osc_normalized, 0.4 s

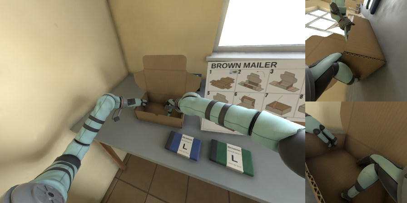R 590 224 15, -17 44 -88, 88 47 6, 81, tips 14 -8 102, 18 88 105, 3 90 104. L 565 362 30, 56 2 -83, -48 82 -30, 12, tips 5 -31 103, 17 -52 104, 4 -60 104. Base. Head 29 28. Camera 208 44 460, 63 42 -65, 46 -88 -12

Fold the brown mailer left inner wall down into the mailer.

[-0.001, 0.000, 0.002, 0.000, 0.000, 0.000, -0.71, 0.000, 0.000, 0.000, 0.000, 0.000, 0.000, 0.000, 0.000, 0.000, -0.036, 0.005, 0.067, -0.037, 0.042, -0.016, 0.13, 0.031, 0.072, 0.009, 0.000, -0.041, 0.006, 0.000, -0.029, 0.007, 0.000, 0.000, 0.000, 0.000, 0.000]
